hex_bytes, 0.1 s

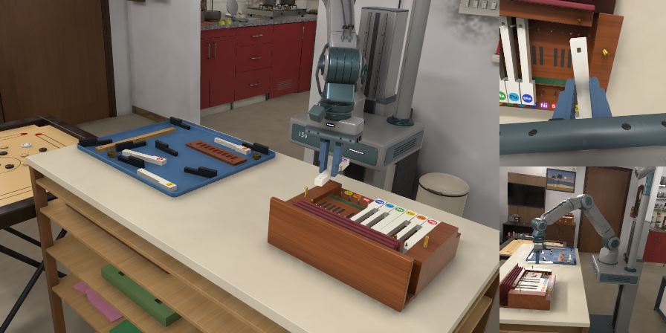R 190 398 932, 0 100 0, -86 0 52, 16. Base. Camera 551, 2 39 92, 100 -4 0

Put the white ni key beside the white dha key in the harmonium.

8297228447F07F78BDFEE800800800
